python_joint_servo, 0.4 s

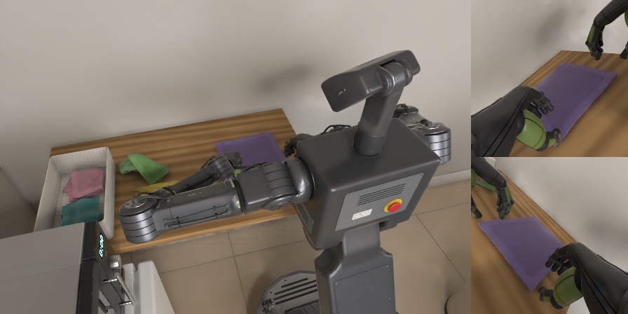R joints 60 32 -88 138 17 -84 82, 346 8 966, 12 19 -97, 91 37 19, 38, tips 15 21 124, 21 74 125, 4 75 125, -13 73 122, -28 75 109. L joints 22 87 -50 143 29 -38 60, 346 219 962, 13 -19 -97, -92 35 -19, 36, tips 15 -23 124, 21 -73 125, 4 -75 125, -12 -73 122, -27 -75 109. Torso joints 477. Base. Camera -444 442 1863, 68 -19 -71, -29 -95 -3
right.servo_j([1.048, 0.554, -1.530, 2.414, 0.290, -1.474, 1.433])
right.gripper.move(0.038)
right.move_thumb(0.015, 0.021, 0.124)
right.move_index(0.021, 0.074, 0.125)
right.move_middle(0.004, 0.075, 0.125)
right.move_ring(-0.013, 0.073, 0.122)
right.move_little(-0.028, 0.075, 0.109)
left.servo_j([0.386, 1.515, -0.867, 2.496, 0.511, -0.657, 1.053])
left.gripper.move(0.036)
left.move_thumb(0.015, -0.023, 0.124)
left.move_index(0.021, -0.073, 0.125)
left.move_middle(0.004, -0.075, 0.125)
left.move_ring(-0.012, -0.073, 0.122)
left.move_little(-0.027, -0.075, 0.109)
torso.move(0.477)
base.move(0.000, 0.000, 0.000)

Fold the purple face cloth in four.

right.servo_j([1.069, 0.493, -1.453, 2.322, 0.390, -1.556, 1.478])
right.gripper.move(0.014)
right.move_thumb(0.016, 0.040, 0.120)
right.move_index(0.020, 0.064, 0.124)
right.move_middle(0.004, 0.069, 0.124)
right.move_little(-0.027, 0.075, 0.109)
left.servo_j([0.471, 1.386, -0.820, 2.450, 0.639, -0.875, 1.044])
left.move_thumb(0.015, -0.021, 0.124)
left.move_middle(0.004, -0.072, 0.125)
